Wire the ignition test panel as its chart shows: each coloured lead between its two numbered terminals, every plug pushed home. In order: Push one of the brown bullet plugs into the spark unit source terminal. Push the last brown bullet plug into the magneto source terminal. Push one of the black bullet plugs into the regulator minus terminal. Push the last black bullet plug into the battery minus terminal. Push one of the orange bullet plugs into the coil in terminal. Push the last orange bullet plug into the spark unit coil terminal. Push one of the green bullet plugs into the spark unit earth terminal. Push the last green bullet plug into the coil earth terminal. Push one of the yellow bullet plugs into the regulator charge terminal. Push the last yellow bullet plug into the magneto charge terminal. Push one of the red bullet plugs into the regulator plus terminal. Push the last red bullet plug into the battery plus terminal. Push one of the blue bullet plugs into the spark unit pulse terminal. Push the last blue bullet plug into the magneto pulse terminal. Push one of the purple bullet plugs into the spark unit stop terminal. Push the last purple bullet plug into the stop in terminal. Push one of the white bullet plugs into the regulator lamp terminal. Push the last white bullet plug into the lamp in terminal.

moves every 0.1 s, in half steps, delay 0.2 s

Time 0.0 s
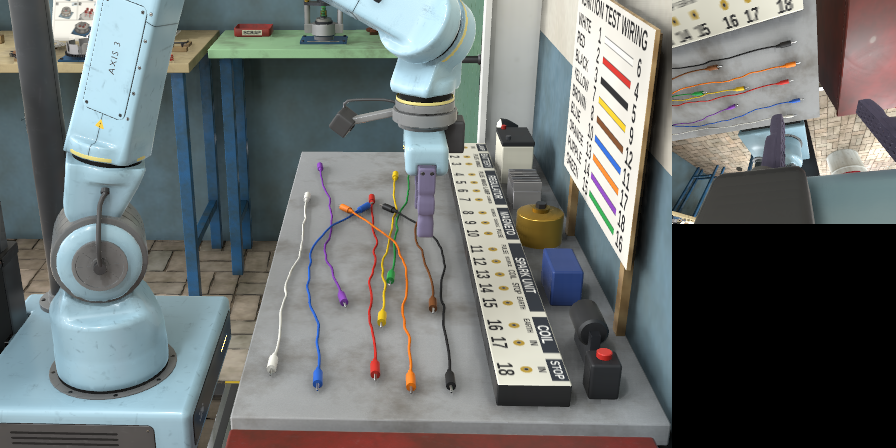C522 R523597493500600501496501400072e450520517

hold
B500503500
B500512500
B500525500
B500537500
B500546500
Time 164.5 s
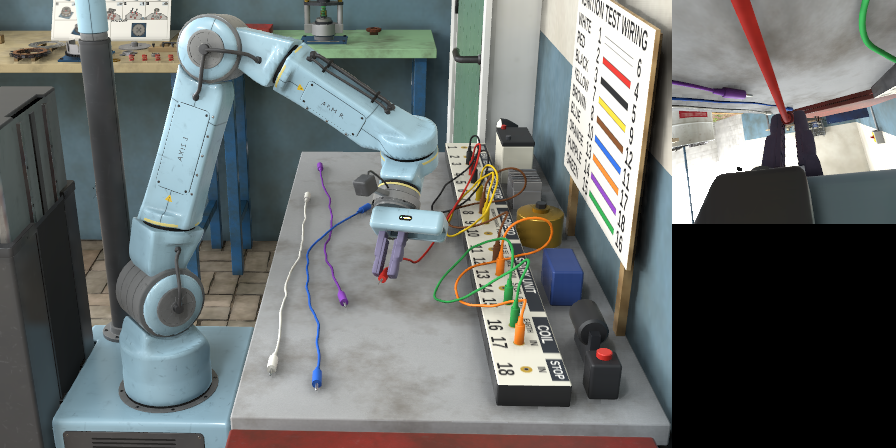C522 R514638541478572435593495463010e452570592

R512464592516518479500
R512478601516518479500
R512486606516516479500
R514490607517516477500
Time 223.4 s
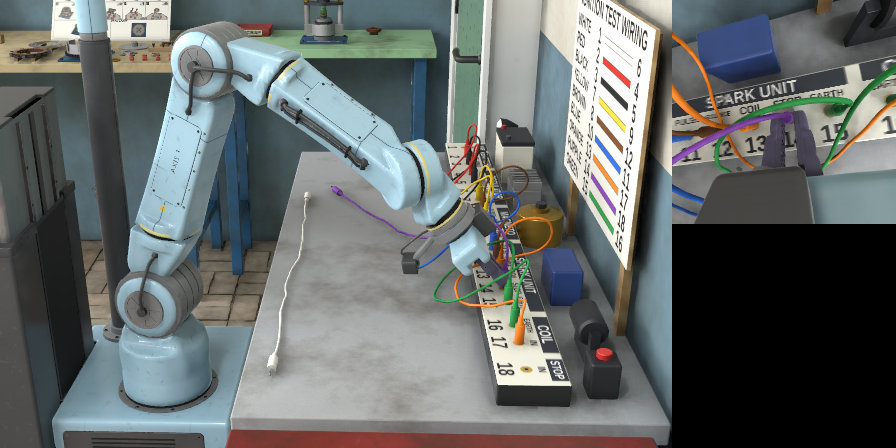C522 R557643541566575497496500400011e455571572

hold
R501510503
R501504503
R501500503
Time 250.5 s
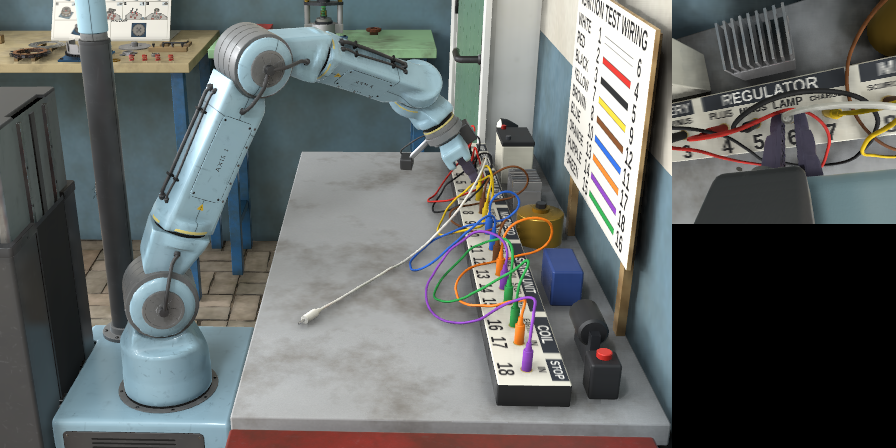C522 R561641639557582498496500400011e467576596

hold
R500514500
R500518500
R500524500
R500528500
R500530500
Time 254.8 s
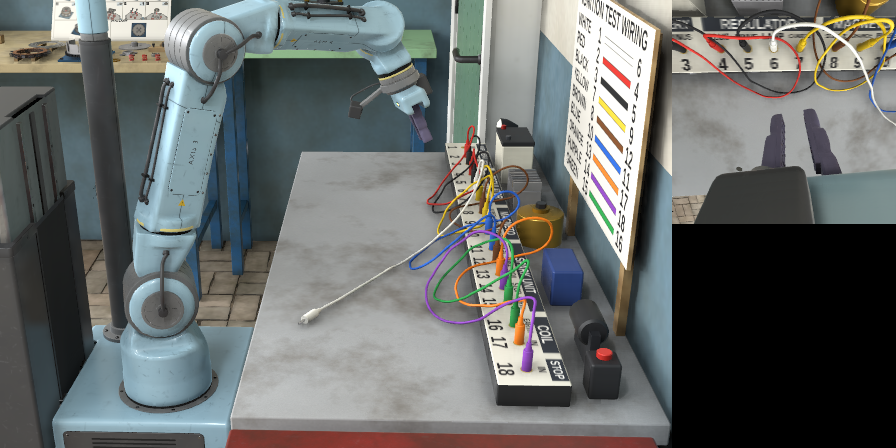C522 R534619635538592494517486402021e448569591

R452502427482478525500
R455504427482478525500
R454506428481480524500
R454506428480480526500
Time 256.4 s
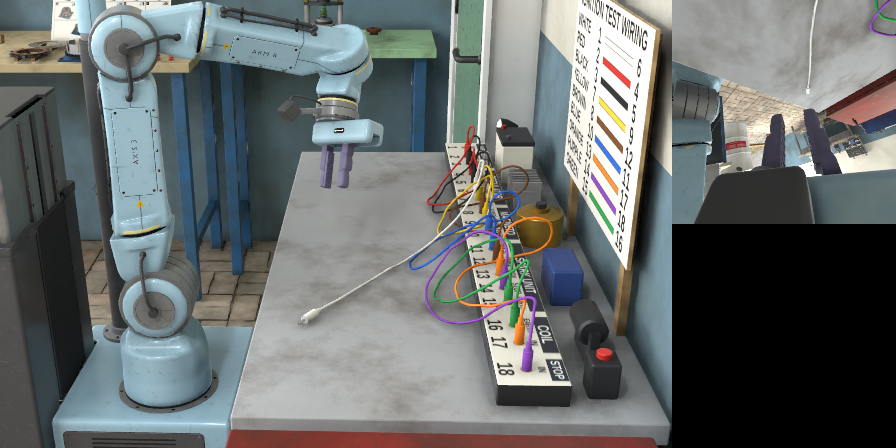C522 R494620573488586450584482448021e420566583

R458508430481478524500
R460516438482480522500
R465528446484482521500
R477532463490486515500
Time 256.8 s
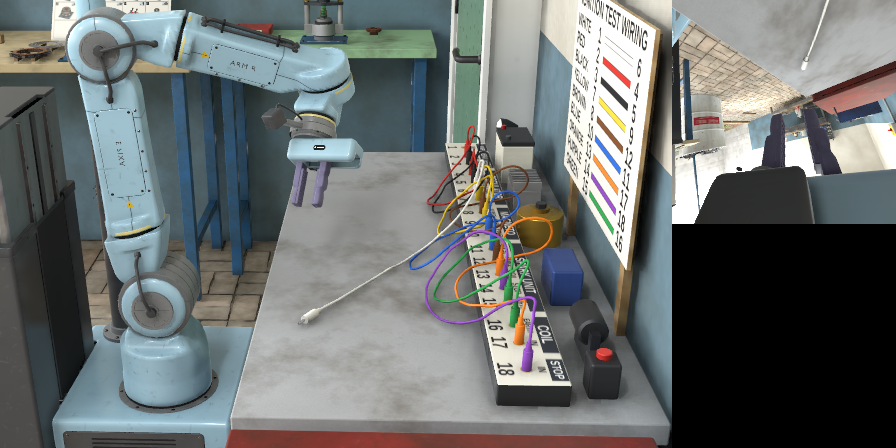C522 R484621557483575436593492465021e413567583

R489532483494492508500
R497526496496496503500
R500514500
R500504500
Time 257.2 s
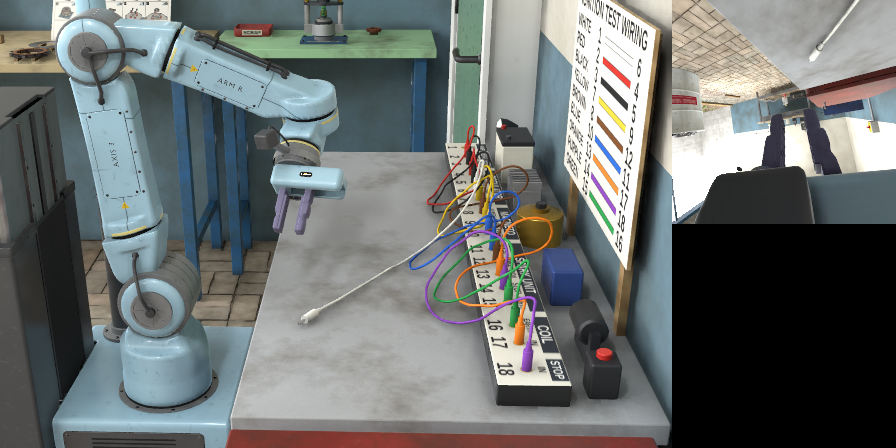C522 R478628549481567429597500475021e411567583

R500500500500500500500
hold
hold
R506506497500506500500
R514512491500514500500
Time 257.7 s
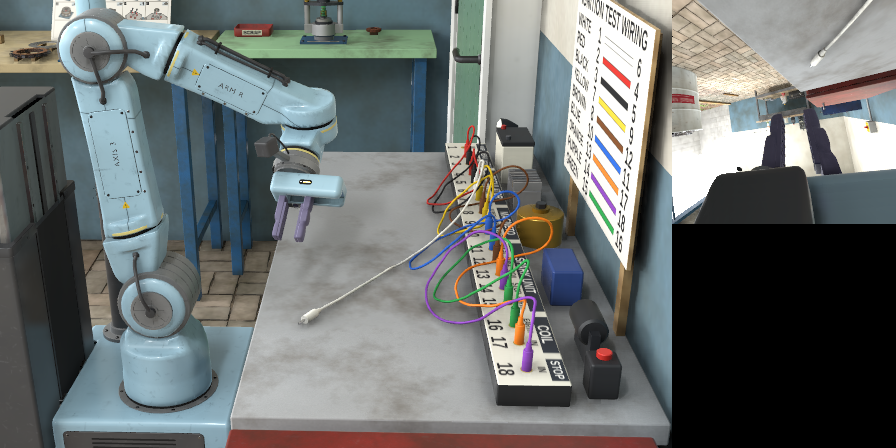C522 R478630549481567428597500475021e411567583

R522520484500520500500
R525524482500526500500
R531526480500528500500
R531526480500530500500
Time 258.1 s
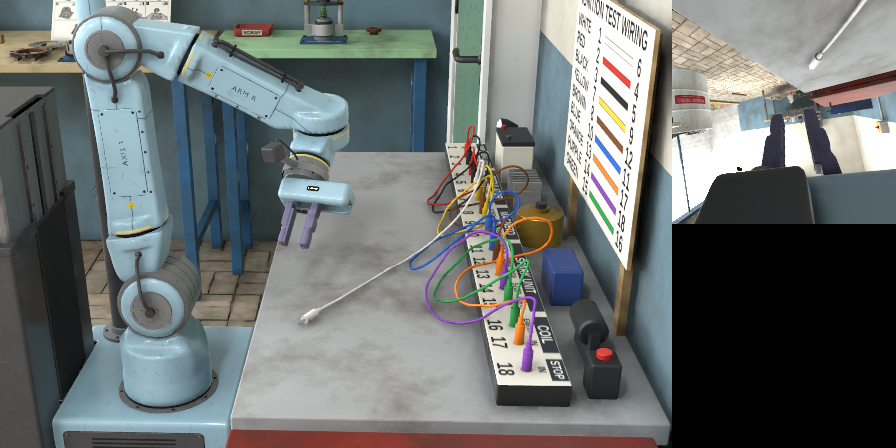C522 R481632547475567430594500466021e418566583

R529526479500528500500
R525524482500524500500
R522520484500514500500
R519516485
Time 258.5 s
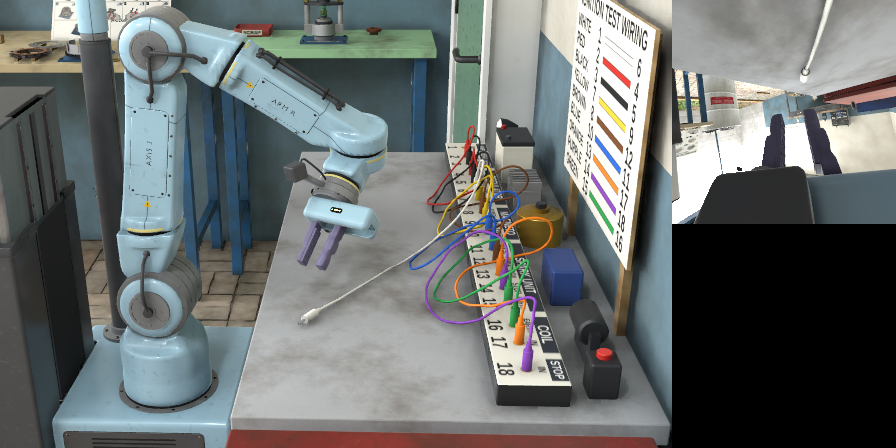C522 R488638542460567437585501447021e436567581

R511510492
R504504497
hold
hold
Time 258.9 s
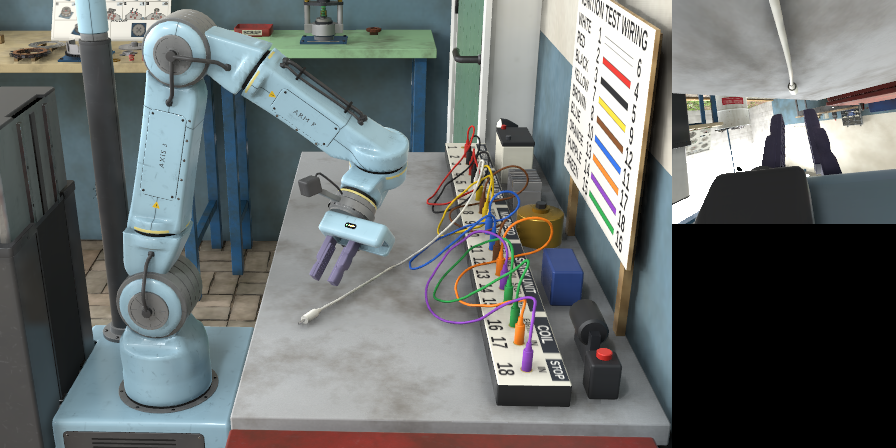C522 R492641540456567440581501441021e443568579

hold
R493508487
R486516475500498500500
R481524467
R479528466500498500500
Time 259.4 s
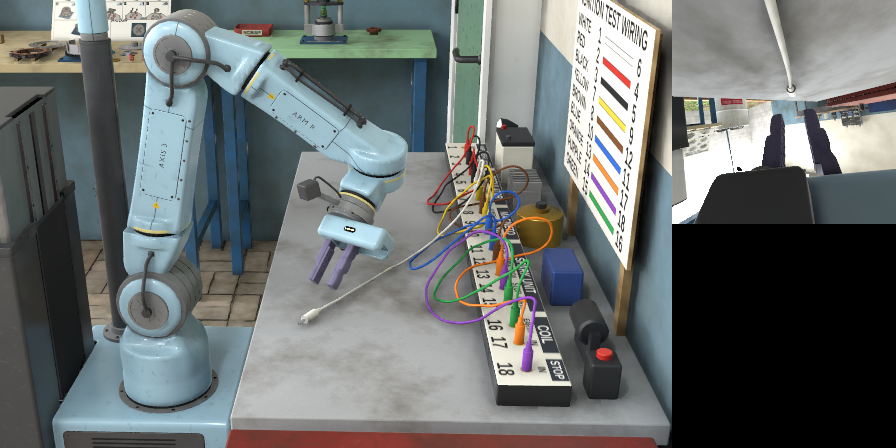C522 R491643538456567439581501442021e443568579

R484530474
R491526486500498500500
R497520494
R499512497
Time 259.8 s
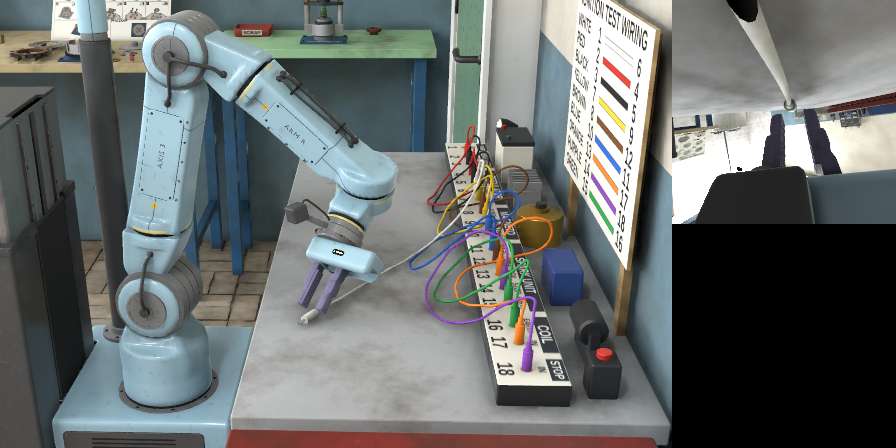C522 R487649531457566439582501443021e443568578

R500508500
hold
R500504500
hold
hold
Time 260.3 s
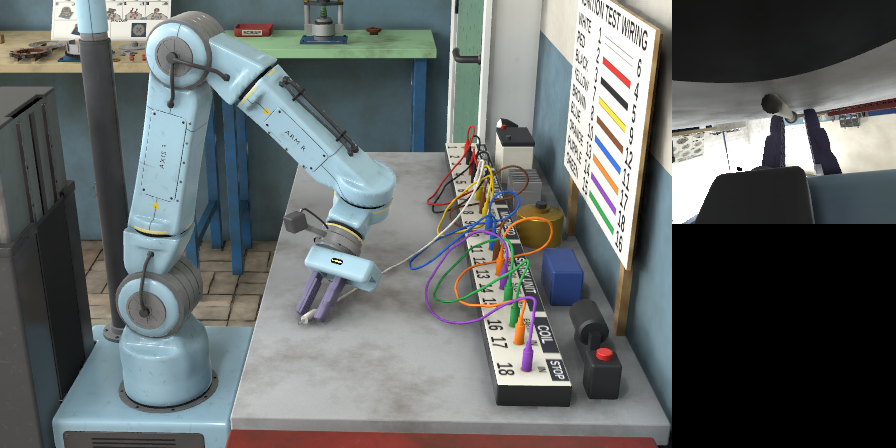C522 R487651531457566438582500443021e445568577

R500504500501500498490
R500504500501500498490
R500504500502500501482
hold
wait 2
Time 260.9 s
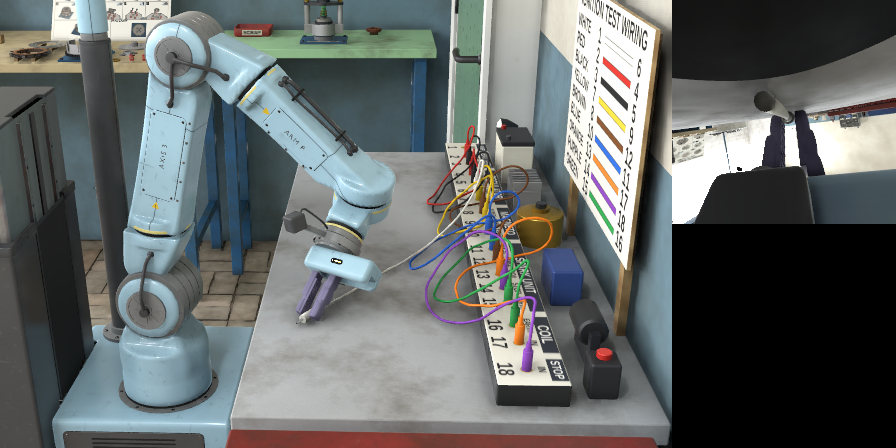C522 R487651531457566439582500443012e445568577

hold
hold
R499496502
R500480504
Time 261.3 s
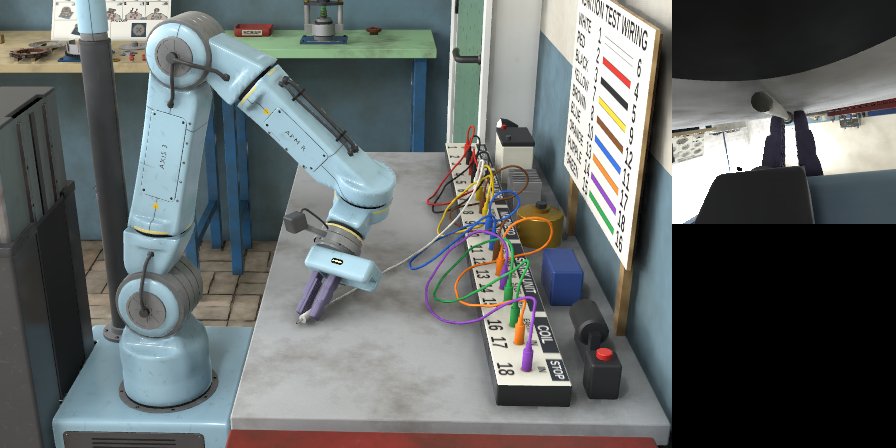C522 R487651531458567439582500443011e445568577

R503456508502502496500
R506434519506504489500
R510428537508508484500
R517432561509510482500
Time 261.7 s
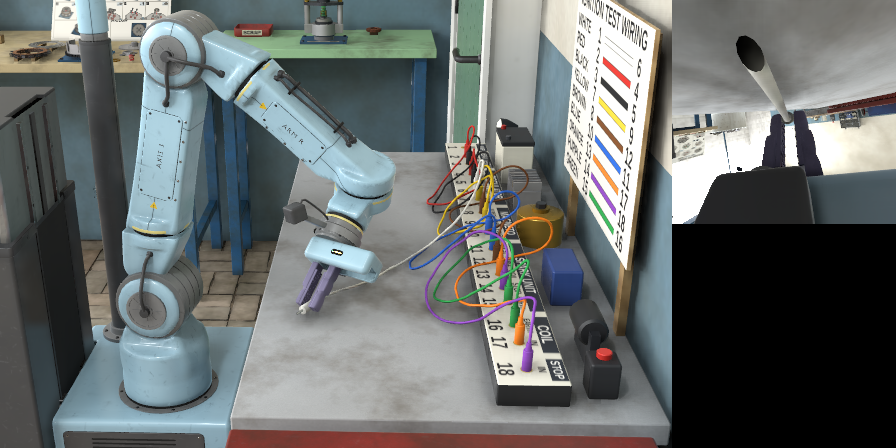C522 R487646532458568439582500443011e441568578

R524446583512510481500
R527464595513510480500
R530478602513512480500
R530486606513512480500
